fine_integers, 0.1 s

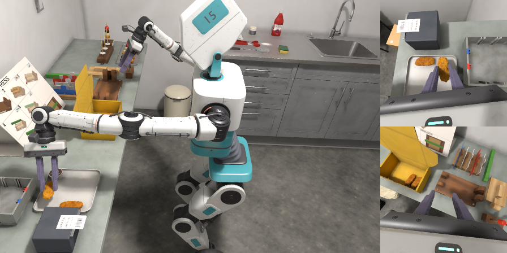R 518 -300 1050, 47 16 -87, 32 -95 0, 57. L 629 422 912, -9 47 -88, 98 20 0, 30. Base. Camera 171 1138 1750, -2 -81 -59, -100 -3 8
51846,-30047,105020,-29161,-4766,-7782,5700,62897,42234,91246,-17181,-21091,-4468,3046,0,0,0

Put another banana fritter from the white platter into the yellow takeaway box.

51816,-30036,105047,-29158,-4768,-7786,5700,62790,41706,94646,-17189,-21075,-4468,3017,0,0,-3
